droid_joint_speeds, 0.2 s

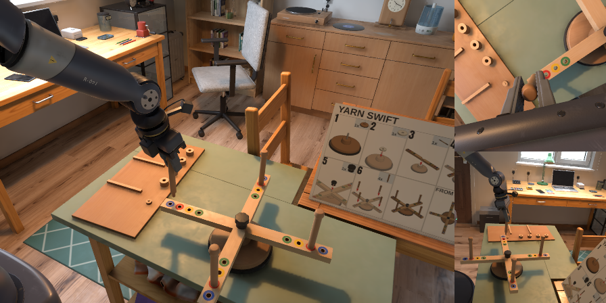R joints 16 27 100 1 36 -3, 502 -123 199, 30 -8 -95, -24 -97 0, 20. Torso joints 491. Base. Camera -12 -517 682, 74 35 -57, 45 -89 2

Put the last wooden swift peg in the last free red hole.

[0.21, 0.03, 0.07, 0.12, -0.09, -0.30, 0.99, 0.000, 0.000, 0.000, 0.00]
